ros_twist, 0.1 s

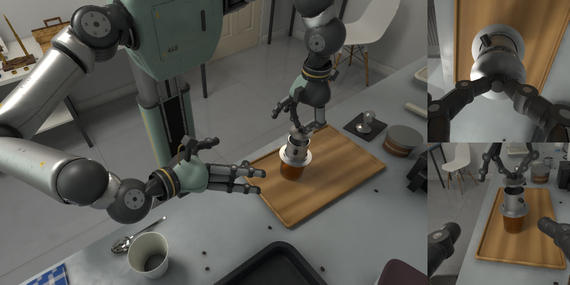R 494 -158 233, -2 98 -21, 100 2 1, 78, tips 0 -49 145, 23 101 130, 0 47 146, -23 102 130. L 528 73 200, 1 0 -100, 100 -7 1, 10, tips 0 14 144, 23 -79 145, 0 -14 146, -23 -79 145. Base. Camera 793 -412 661, -57 42 -71, 63 77 -5

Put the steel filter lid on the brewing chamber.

right_twist: {linear: {x: 0.005, y: -0.006, z: -0.003}, angular: {x: 0.00, y: 0.00, z: 0.00}}
right_gripper: {position: 0.078}
right_thumb: {thumb_x: 0.000, thumb_y: 0.000, thumb_z: 0.000}
right_index: {index_x: 0.000, index_y: 0.000, index_z: 0.000}
right_middle: {middle_x: 0.000, middle_y: 0.000, middle_z: 0.000}
right_ring: {ring_x: 0.000, ring_y: 0.000, ring_z: 0.000}
left_twist: {linear: {x: 0.000, y: -0.006, z: -0.014}, angular: {x: 0.00, y: 0.00, z: 0.00}}
left_gripper: {position: 0.000}
left_thumb: {thumb_x: 0.000, thumb_y: 0.000, thumb_z: 0.000}
left_index: {index_x: 0.000, index_y: 0.000, index_z: 0.000}
left_middle: {middle_x: 0.000, middle_y: 0.000, middle_z: 0.000}
left_ring: {ring_x: 0.000, ring_y: 0.000, ring_z: 0.000}
cmd_vel: {linear: {x: 0.000, y: 0.000}, angular: {z: 0.00}}
